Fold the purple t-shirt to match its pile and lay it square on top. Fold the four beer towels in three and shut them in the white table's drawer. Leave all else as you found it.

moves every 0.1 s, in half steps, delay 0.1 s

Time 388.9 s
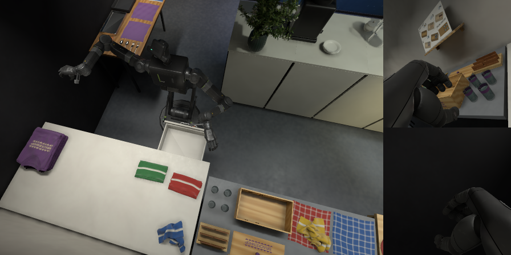C569 R242806480444582509419443513040t515519624i521574625m504574625r488575621l472577609e316790546 L517838342514583446479556580038t515480624i522427626m504427625r488426621l472424610e552854437

R487492591500522500500 L546452487498486498500
R491492594500524500500e534478534 L546456487498486498500
R493492596502524500500 L544458487498488500500
R495492594502524500500 L544462489498488500500
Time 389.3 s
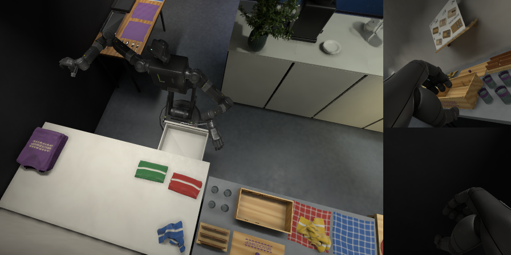C569 R239805500446582518422443526040t515519624i521574625m504574625r488575621l472577609e323786553 L526828340519582446472557577038t515480624i522427626m504427625r488426621l472424610e552849434

R497492594500524500500 L544462489498486500500
R501494597500524500500 L546466489500486500500
R503494595502524500500 L546470489500488500500
R508496591502524500500 L545472495500488500500
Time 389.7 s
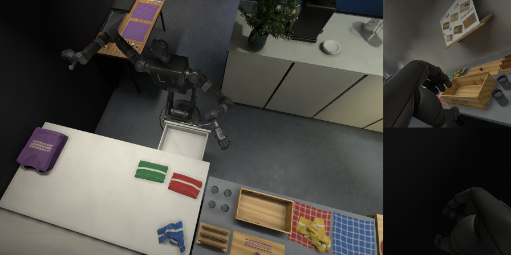C569 R239804521449582527428443539040t515519624i521574625m504574625r488575621l472577609e329784560 L536820338524582448465557574038t515480624i522427626m504427625r488426621l472424610e552845431

R512496588500526500500e530488522 L546472499500488500500
R516496586500528500500 L548472504500488500500
R519496583500528500500 L549474508500488498500
R521498581500526500500 L551476514500486498500e519478512
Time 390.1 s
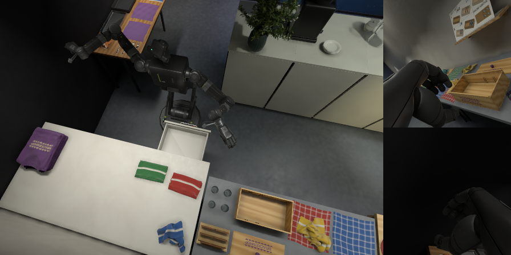C569 R241803540455582536436442551040t515519624i521574625m504574625r488575621l472577609e335782564 L546814339528582450459557571038t515480624i522427626m504427625r488426621l472424610e553842431

R523498579502528500500 L550476518500486500500
R525498579502530500500 L554476522500488500500
R523496577500530500500 L554478524500488500500
R525498577500530498500 L555480527500488500500
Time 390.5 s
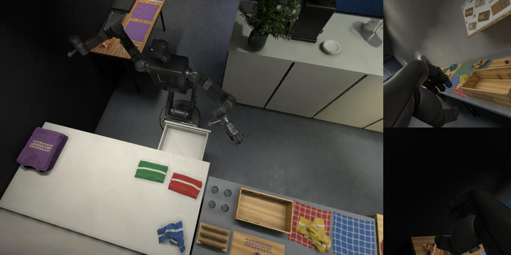C569 R246803558463582545448442563040t515519624i521574625m504574625r488575621l472577609e340782568 L557809344533582453453558567038t515480624i522427626m504427625r488426621l472424610e557837434

R529498580500530498500 L557480531500486500500
R531498578500530500500 L557482533500486500500
R531498578500532500500e517492506 L555484532502488500500
R529498566502528500500 L549486530502488500500
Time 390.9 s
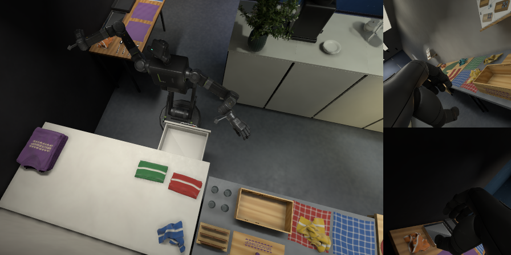C569 R253803575474582551463443573040t515519624i521574625m504574625r488575621l472577609e344781570 L569806351537582456446558562038t515480624i522427626m504427625r488426621l472424610e562834439

R526498555502524500500 L540490523500490500500
R521498541500518500500 L530492518500492500500
R515498528500512500500 L521494512
R507498513502506500500 L511496505500498498500
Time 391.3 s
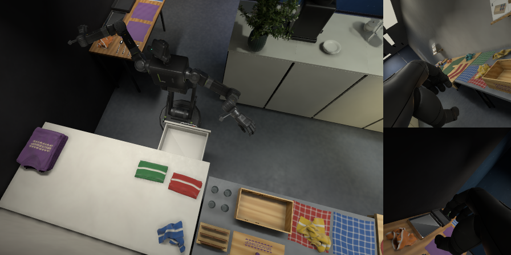C569 R258803587482582554475443578040t515519624i521574625m504574625r488575621l472577609e346780571 L577804357540582459442557558038t515480624i522427626m504427625r488426621l472424610e564833443

R502498502
hold
hold
hold
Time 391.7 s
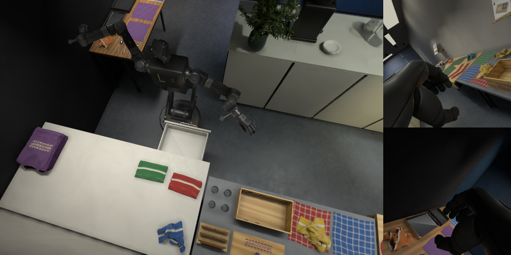C569 R259803588483581555476442578040t515519624i521574625m504574625r488575621l472577609e346780571 L578803357541582459443558558038t515480624i522427626m504427625r488426621l472424610e565833444

hold
R498498496
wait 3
R500500500500502500500 L511500505500496500500
R504500504500504500500 L524500515500494500500
